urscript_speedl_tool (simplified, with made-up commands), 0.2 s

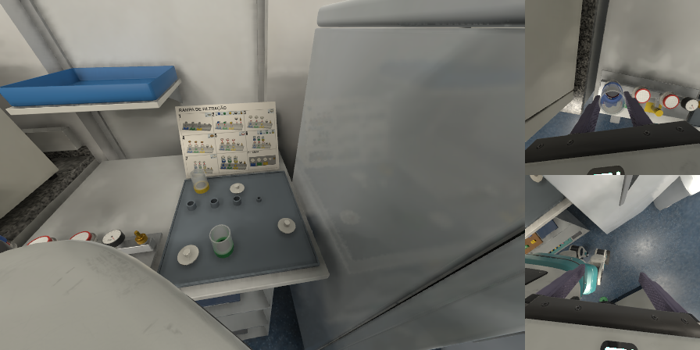R 255 194 -135, 0 100 0, 85 0 -52, 128. L -660 343 209, 0 100 0, 88 0 48, 54. Base. Head 31 40. Camera 1372, 0 64 77, 100 0 0

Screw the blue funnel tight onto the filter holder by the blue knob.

right: speedl(in_tool([0.000, 0.000, 0.000, 0.00, 0.00, 0.00]), a=5)
right: rq_move(0)
left: speedl(in_tool([0.000, -0.002, 0.004, 0.00, 0.00, 0.00]), a=5)
left: rq_move(167)
set_base([0.000, 0.000, 0.00])
set_head([0.00, 0.00])
